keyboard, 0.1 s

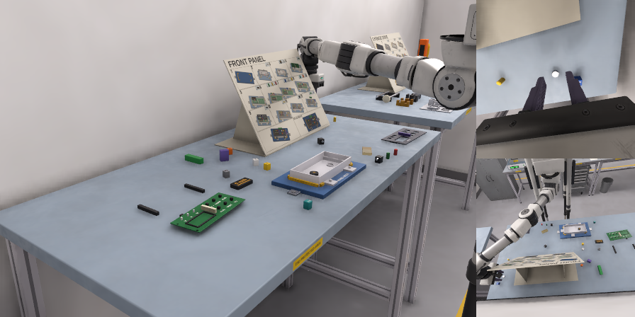R 268 368 1655, 2 100 -2, -79 2 61, 36. Base. Camera 416, 0 34 94, 100 0 0

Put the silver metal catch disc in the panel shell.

> d1 f7 w1
